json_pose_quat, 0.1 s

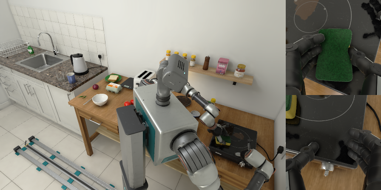R 612 -129 939, 51 50 -70, 81 -54 20, 55, tips 0 -37 145, 23 35 147, 0 35 147, -23 36 147. L 567 24 947, 60 -27 -75, -55 -82 -14, 46, tips 0 35 145, 23 -24 147, 0 -29 147, -23 -30 147. Base. Camera -279 -619 1948, 28 77 -57, 94 -35 -1
{"right": {"position": [0.612, -0.129, 0.939], "rotation": [0.094, -0.795, -0.468, -0.374], "gripper": 0.055, "thumb": [0.000, -0.037, 0.145], "index": [0.023, 0.035, 0.147], "middle": [0.000, 0.035, 0.147], "ring": [-0.023, 0.036, 0.147]}, "left": {"position": [0.567, 0.024, 0.947], "rotation": [0.035, 0.889, -0.295, 0.349], "gripper": 0.046, "thumb": [0.000, 0.035, 0.145], "index": [0.023, -0.024, 0.147], "middle": [0.000, -0.029, 0.147], "ring": [-0.023, -0.030, 0.147]}, "base": [0.000, 0.000, 0.000]}

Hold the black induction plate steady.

{"right": {"position": [0.614, -0.129, 0.931], "rotation": [0.087, -0.796, -0.469, -0.373], "gripper": 0.056, "thumb": [0.000, -0.039, 0.146]}, "left": {"position": [0.567, 0.032, 0.941], "rotation": [0.035, 0.890, -0.295, 0.345], "gripper": 0.031, "thumb": [0.000, 0.031, 0.145], "middle": [0.000, -0.026, 0.146], "ring": [-0.023, -0.027, 0.147]}}
